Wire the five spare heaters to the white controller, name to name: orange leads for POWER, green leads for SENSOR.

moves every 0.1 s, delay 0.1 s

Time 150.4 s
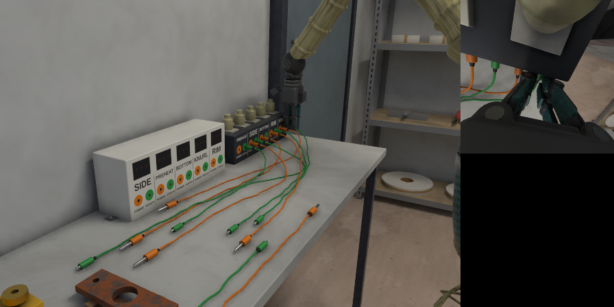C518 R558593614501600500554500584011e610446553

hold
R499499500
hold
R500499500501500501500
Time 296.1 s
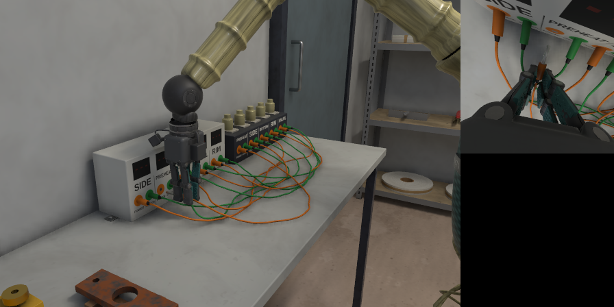C518 R473593459499600501554500584012e555457500

R498500502
hold
hold
hold
R499500500
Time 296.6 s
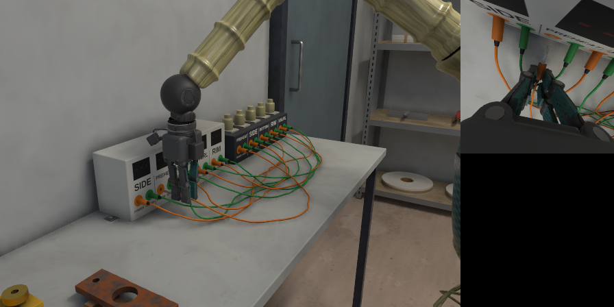C518 R472593460499600501554500584012e555458500

R498500501
R498500503
R498500503
hold
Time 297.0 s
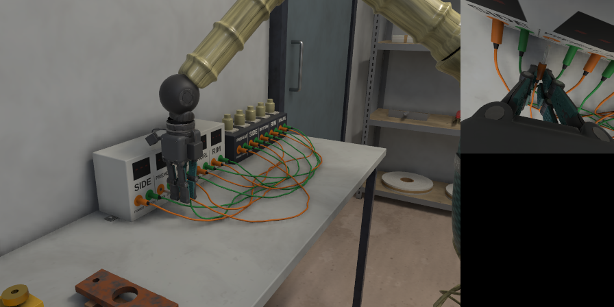C518 R472593461499600501554500584012e555458501

hold
R500500500
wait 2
R499499501
R498499501
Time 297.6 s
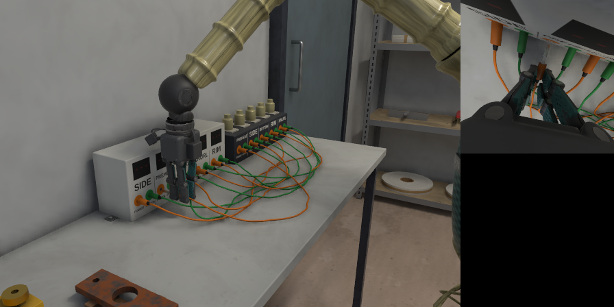C518 R471593461499600501554500584012e555459501

R497499502500501500500
R496500503
R495500503
R495500503
